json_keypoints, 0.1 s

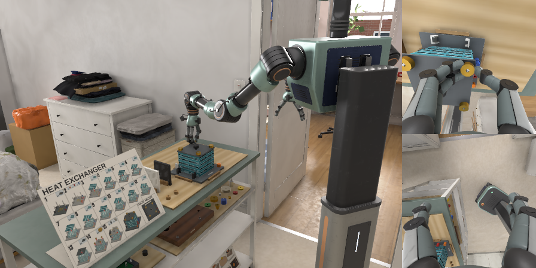R 582 -169 227, -1 0 -100, -83 -56 1, 126, tips 0 -80 143, 12 78 144, -12 79 144. L 597 402 154, -1 1 -100, 63 -78 -1, 16, tips 0 17 145, 12 -18 146, -12 -15 146. Base. Camera -940 847 759, 90 -28 -33, -31 -95 -3
{"right": {"points": [583.1, -168.5, 346.7, 642.9, -128.2, 226.2, 521.7, -209.8, 227.3], "thumb": [0.0, -79.9, 142.7], "index": [11.5, 78.5, 143.9], "middle": [-11.5, 78.8, 143.9]}, "left": {"points": [598.3, 400.7, 273.8, 608.3, 387.5, 153.6, 585.7, 415.6, 154.0], "thumb": [0.0, 17.0, 144.6], "index": [11.5, -17.6, 145.7], "middle": [-11.5, -14.7, 145.5]}, "base": [0.0, 0.0, 0.000]}

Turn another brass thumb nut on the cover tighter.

{"right": {"points": [584.0, -168.1, 346.4, 643.7, -127.7, 225.8, 522.6, -209.4, 227.0], "thumb": [0.0, -79.0, 143.0], "index": [11.5, 78.8, 143.7], "middle": [-11.5, 79.1, 143.7]}, "left": {"points": [598.8, 401.7, 278.3, 610.3, 386.1, 158.1, 584.8, 418.4, 158.6], "thumb": [0.0, 20.0, 144.6], "index": [11.5, -20.6, 145.7], "middle": [-11.5, -18.7, 145.5]}, "base": [-0.1, 0.0, 0.000]}
